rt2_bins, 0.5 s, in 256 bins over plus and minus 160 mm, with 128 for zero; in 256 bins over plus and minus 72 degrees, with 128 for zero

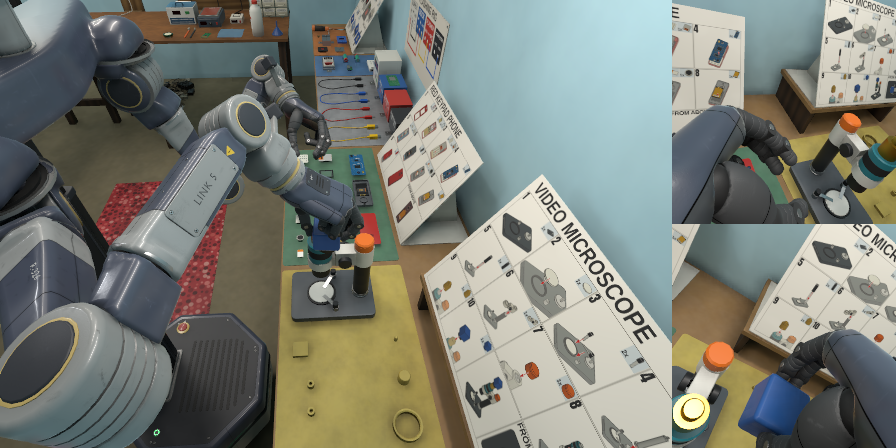R 478 -139 294, 1 6 -100, 100 -9 0, 40, tips 15 17 124, 23 72 125, 6 72 125, -11 43 56, -22 42 51. L 441 157 252, -11 -81 -57, -99 13 -1, 30, tips 15 -24 124, 24 -69 125, 6 -69 125, -10 -40 66, -22 -39 60. Base. Camera 461 -567 739, 5 70 -71, 100 -6 1

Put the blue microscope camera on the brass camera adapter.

0 117 174 124 129 128 136 188 128 128 128 128 128 128 128 128 128 128 128 128 128 128 128 128 128 128 128 128 128 175 128 128 128 128 128 128 128 128 128 128 128 128 128 128 128 128 128 128
